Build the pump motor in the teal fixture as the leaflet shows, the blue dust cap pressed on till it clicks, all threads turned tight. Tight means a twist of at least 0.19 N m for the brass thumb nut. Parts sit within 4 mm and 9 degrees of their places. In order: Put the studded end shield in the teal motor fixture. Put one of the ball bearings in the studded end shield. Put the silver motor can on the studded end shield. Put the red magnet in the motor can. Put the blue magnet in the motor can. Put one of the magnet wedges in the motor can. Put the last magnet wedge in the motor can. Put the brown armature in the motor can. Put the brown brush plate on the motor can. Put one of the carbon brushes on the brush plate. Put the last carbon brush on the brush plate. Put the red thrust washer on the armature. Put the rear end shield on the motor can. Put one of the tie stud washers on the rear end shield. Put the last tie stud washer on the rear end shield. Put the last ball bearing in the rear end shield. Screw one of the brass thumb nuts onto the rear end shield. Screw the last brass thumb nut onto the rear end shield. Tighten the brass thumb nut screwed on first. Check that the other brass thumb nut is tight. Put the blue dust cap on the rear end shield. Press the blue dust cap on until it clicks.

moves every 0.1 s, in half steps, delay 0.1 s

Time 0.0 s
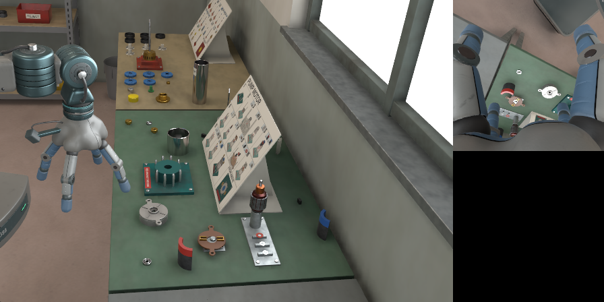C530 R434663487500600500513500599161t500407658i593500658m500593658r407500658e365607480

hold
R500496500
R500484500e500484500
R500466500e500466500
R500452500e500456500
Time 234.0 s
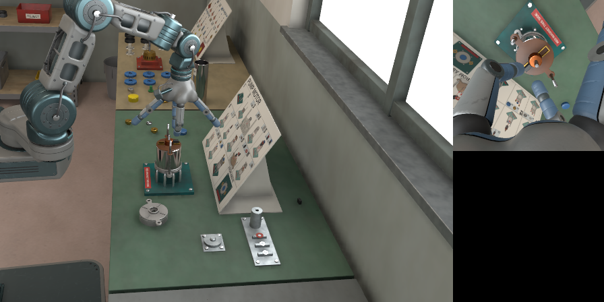C530 R476684595496600500481499598036t500472662i620500642m500526662r380500642e424590558

Rt500456492i481500510m500548492r520500510
hold
Rm500510496
hold
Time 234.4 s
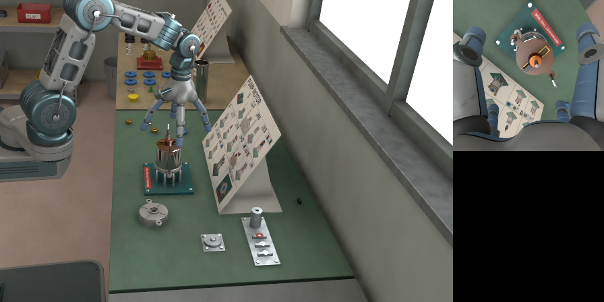C530 R476684595496600500481499598161t500408658i595500657m500590659r405500657e424590558

R501496498t500505499i494500500m500495499r506500500
R512476492499498494500t500512500i488500500m500488500r513500500
R524454483500498490500i488500500m500488500
R541434469501496493500t500511500i489500500m500489500r512500500
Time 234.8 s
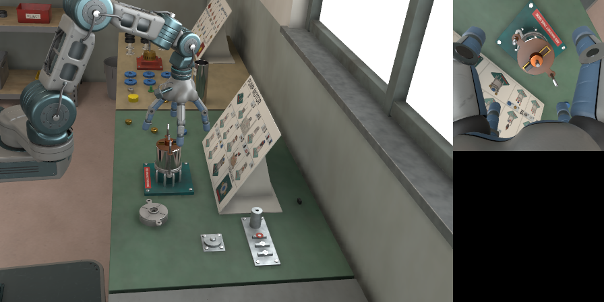C530 R477682594497600500481499598156t500413658i589500658m500588658r412500658e423589558

R557424459500492497500t500511500i489500500m500489500r512500500
R565422455500492500500t500511500i489500500m500489500r512500500
R562422455499492502500t500511500i489500500m500489500r512500500
R554430462499494502500t500511500i489500500m500489500r511500500
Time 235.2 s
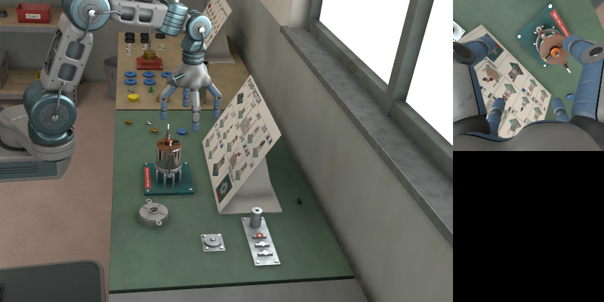C530 R488667586500600501477499597128t500427658i575500658m500574658r427500658e424588555

R544446471500494500500t500511500i489500500m500489500r512500500
R525470482t500511500i489500500m500489500r512500500
Rt500511500i489500500m500489500r512500500
Rt500511500i488500500m500489500r512500500
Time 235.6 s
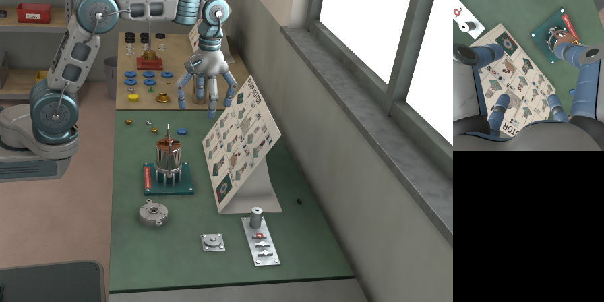C530 R497655580500600501473499596102t500440658i562500658m500561658r440500658e429589554

R500500503t500512500i488500500m500488500r512500500
Rt500512500i488500500m500488500r512500500
Rt500513500i488500500m500487500r512500500
Rt500513500i487500500m500487500r513500500 B506500500
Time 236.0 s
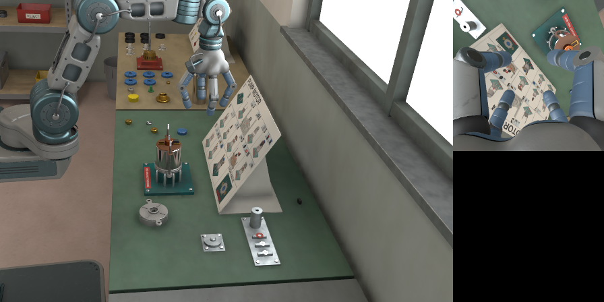C530 R497655580500600500473500596075t500455658i549500658m500548658r454500658e429589555

Rt500506500i487500500m500487500r512500500 B517500500
Rt500507500i489500500m500494500r506500500 B531500500
Ri494500500m500494500r505500500 B542500500
Rt500504499i496500499m500495499r504500499 B551500500
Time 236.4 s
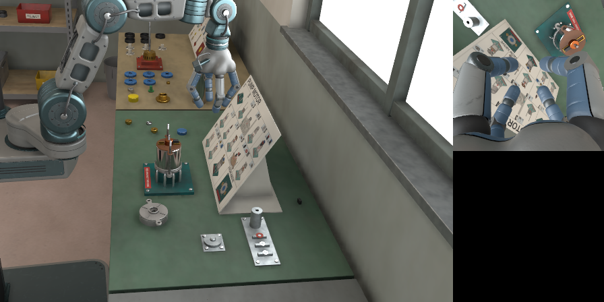C530 R504655581500600501473500596049t500466658i534500658m500534658r467500658e436589556

Rm500497500r502500500 B557500500
B559500500
Ri499500500 B556500500
Rt500499500 B551500500
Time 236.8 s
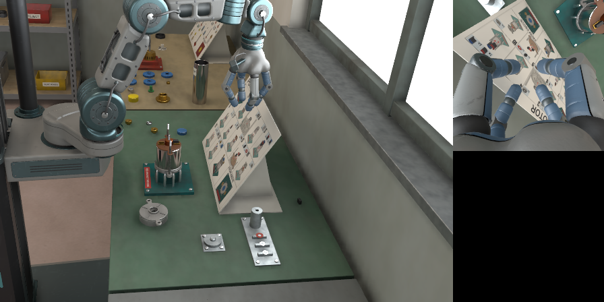C530 R528655588500600500473500596042t500470657i531500657m500531658r470500658e460589562

B543500499
B532500499
B518500500
hold
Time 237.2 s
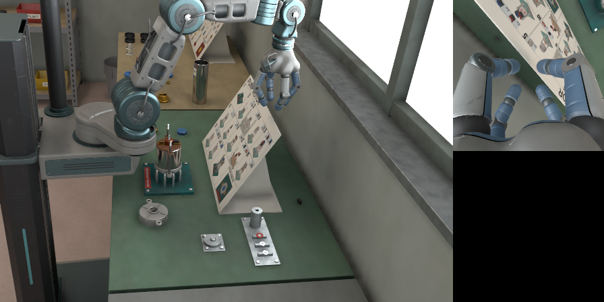C530 R547655592500600500473500596043t500469657i530500657m500531658r470500658e479589567

hold
hold
hold
hold
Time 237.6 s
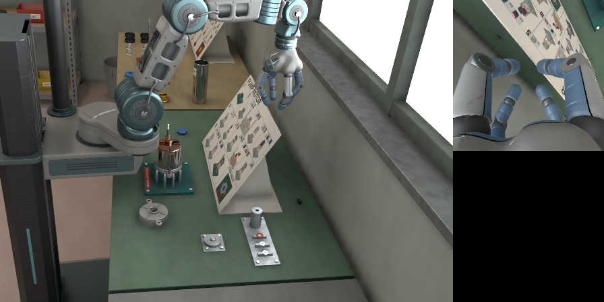C530 R548655592500600500473500596043t500469657i530500657m500531658r470500658e480589567

hold
R518500484500486500500
R541504466500472500500
R559518450500460500500
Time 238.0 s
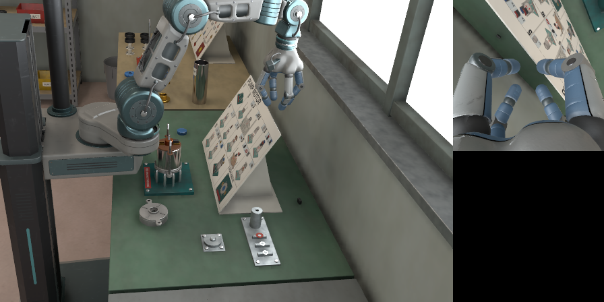C530 R549655591500600500469500595043t500469657i530500657m500531658r470500658e482590567

R566534441498452499500
R565548437498450499500
R557558436498452499500
R543566444501460498500
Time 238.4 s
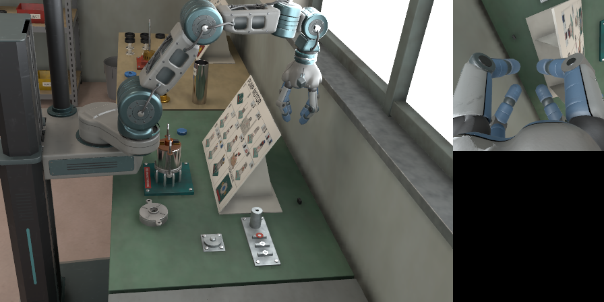C530 R562661579499600500440500580043t500469657i530500657m500531658r470500658e492596565

R528570456501472498500
R514574467498482499500
R506580477
R501592483500502497500
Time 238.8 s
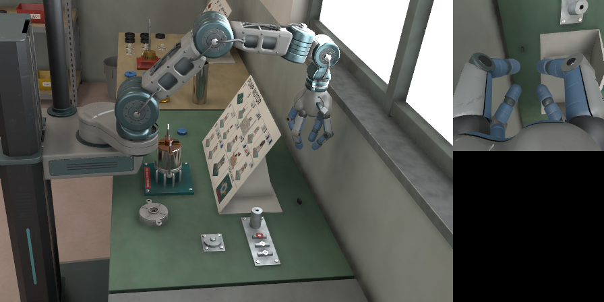C530 R569676569499600500423499564043t500469657i530500657m500531658r470500658e499602562

R497604487501512498500
R494610498500526500500e517534495
R495606506498538499500
R495592509500552497500
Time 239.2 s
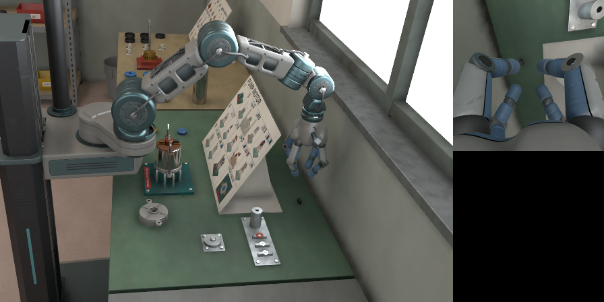C530 R569698567499600500429499570043t500469657i530500657m500531658r470500658e502607560

R500572510500558497500
R500546510500548500500
R501524506500534500500
R499510502500524500500
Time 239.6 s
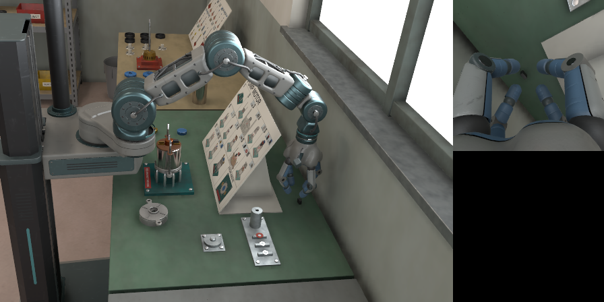C530 R569714569500600500460500592043t500469657i530500657m500531658r470500658e506613562

R500506503500518500500
R502504504500516500500
R500504503500516500500
R500502500500518500500
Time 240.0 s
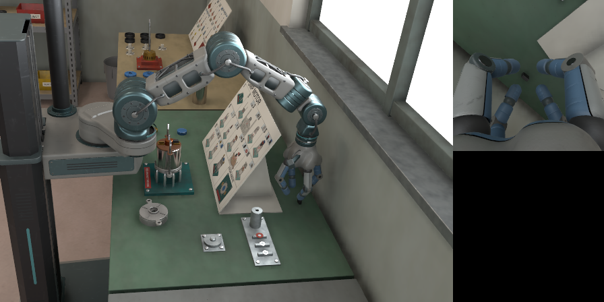C530 R569715570500600500475500597043t500469657i530500657m500531658r470500658e507613562

R500502500500518500500
R502502501500518500500
R500502503500518500500
R500502503500518500500
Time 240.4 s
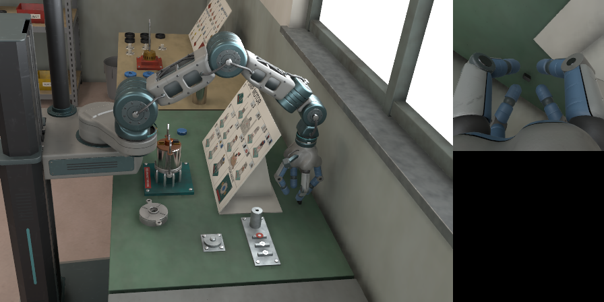C530 R569716570500600500488500599043t500469657i530500657m500531658r470500658e508614563

R500500503500518500500
R502500501500520500500
R502500501500522500500
R502500501500524500500
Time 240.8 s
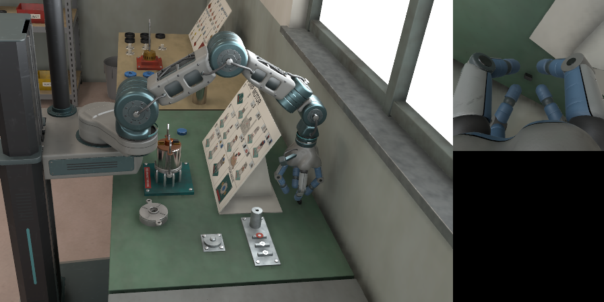C530 R569716570500600500502500600043t500469657i530500657m500531658r470500658e508613563

R502498501500526500500
R502498501500526500500e498504499
R503498503500524500500
R502498501500524500500
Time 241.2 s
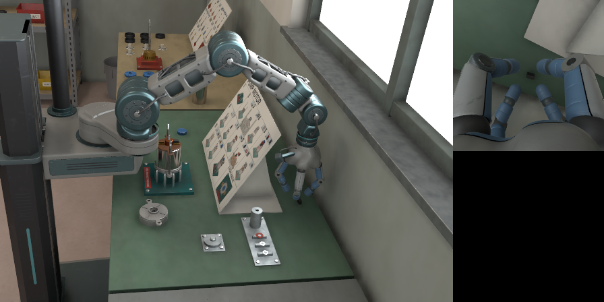C530 R569716571500600500521500598043t500469657i530500657m500531658r470500658e508614563

R502500501500526500500
R502508501500530500500
R503516503500530500500
R503514503500520500500
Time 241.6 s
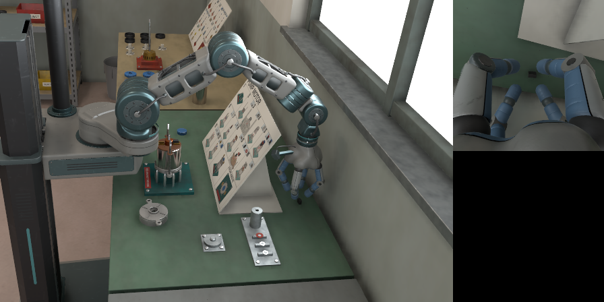C530 R570716571500600500540500592043t500469657i530500657m500531658r470500658e509614564

hold
hold
hold
hold
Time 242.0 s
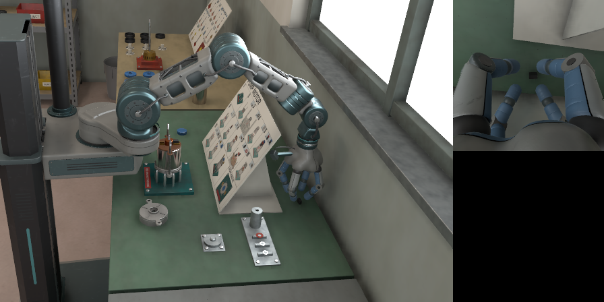C530 R570718571500600500548500588043t500469657i530500657m500531658r470500658e510615564

R498522509
R495542516500498500500
R496544515
R498530506
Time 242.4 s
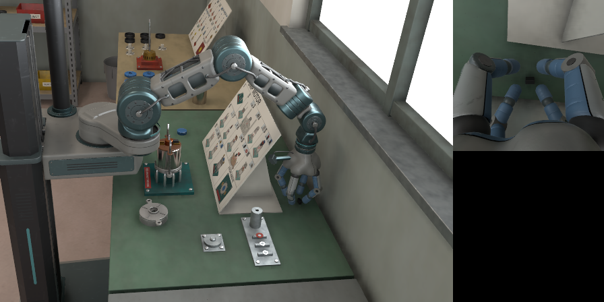C530 R570724573499600500547500588043t500469657i530500657m500531658r470500658e511617565

R500516500
hold
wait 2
Rm500495501r505500501
hold
